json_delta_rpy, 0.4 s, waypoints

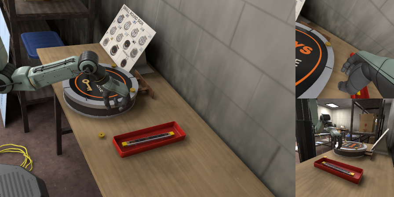R 557 -203 107, 0 0 -100, 96 -28 0, 33, tips 19 30 149, 31 82 150, 8 82 150, -13 49 79. Base. Camera 76 -1087 908, 48 65 -59, 86 -49 16

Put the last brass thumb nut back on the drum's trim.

{"arm": {"position": {"x": -46.4, "y": -33.9, "z": -10.3}, "rotation": {"roll": -0.1, "pitch": -0.2, "yaw": 26.6}, "grip": 0.29, "thumb": {"thumb_x": 0.2, "thumb_y": 0.0, "thumb_z": 0.1}, "index": {"index_x": 0.0, "index_y": 0.4, "index_z": 0.3}, "middle": {"middle_x": 0.0, "middle_y": -0.4, "middle_z": -0.1}, "ring": {"ring_x": 0.0, "ring_y": 0.0, "ring_z": -0.6}}, "base": {"forward": -0.1, "left": 0.0, "turn_left": 0.0}}
